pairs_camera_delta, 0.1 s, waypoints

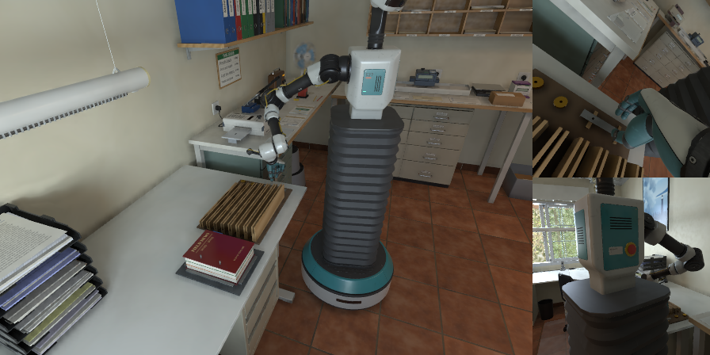R 37 -2 1530, 3 87 48, 39 -46 80, 26, tips 15 27 125, 24 67 125, 6 67 125, -10 40 66, -21 39 59. Base. Camera 864, -4 -86 -51

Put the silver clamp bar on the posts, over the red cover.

position x=-1 y=+2 z=+1 rotation rx=+0.5 ry=+0.4 rz=+0.1 thumb thumb_x=+0 thumb_y=+0 thumb_z=+0 index index_x=+0 index_y=+0 index_z=+0 middle middle_x=+0 middle_y=+0 middle_z=+0 ring ring_x=+0 ring_y=+0 ring_z=+1 little little_x=+0 little_y=+0 little_z=+0 | base forward=-1 left=+0 turn_left=+0.0
